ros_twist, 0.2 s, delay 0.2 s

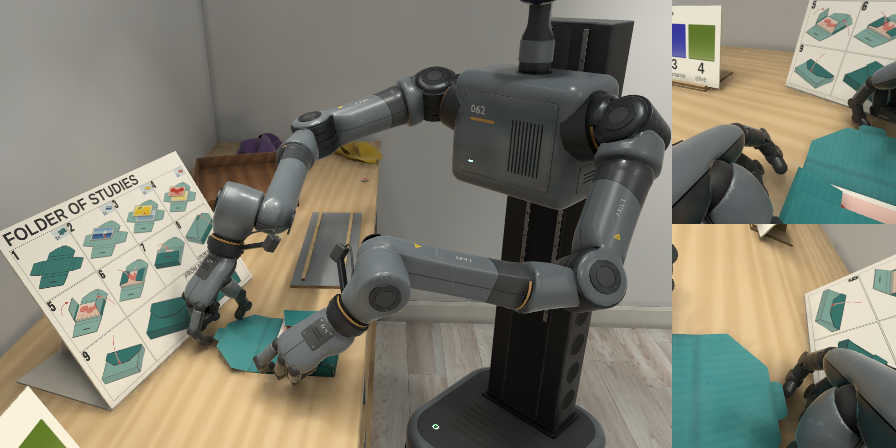R 712 -150 13, -20 -1 -98, 98 2 -20, 35, tips 17 11 112, 27 82 114, 6 44 75, -12 33 68. L 687 26 25, -15 -51 -85, -99 11 11, 35, tips 19 -11 112, 27 -81 114, 6 -44 75, -12 -33 67. Base. Camera 1092 640 585, -58 -71 -40, -77 64 -3

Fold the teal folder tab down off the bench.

right_twist: {linear: {x: -0.012, y: 0.011, z: -0.009}, angular: {x: 0.01, y: -0.26, z: 0.00}}
right_gripper: {position: 0.035}
right_thumb: {thumb_x: 0.000, thumb_y: 0.000, thumb_z: 0.000}
right_index: {index_x: 0.000, index_y: 0.000, index_z: 0.000}
right_middle: {middle_x: 0.000, middle_y: 0.000, middle_z: 0.000}
right_ring: {ring_x: 0.000, ring_y: 0.000, ring_z: 0.000}
left_twist: {linear: {x: 0.000, y: 0.000, z: 0.000}, angular: {x: 0.00, y: 0.00, z: 0.00}}
left_gripper: {position: 0.035}
left_thumb: {thumb_x: 0.000, thumb_y: 0.000, thumb_z: 0.000}
left_index: {index_x: 0.000, index_y: 0.000, index_z: 0.000}
left_middle: {middle_x: 0.000, middle_y: 0.000, middle_z: 0.000}
left_ring: {ring_x: 0.000, ring_y: 0.000, ring_z: 0.000}
cmd_vel: {linear: {x: 0.000, y: 0.000}, angular: {z: 0.00}}
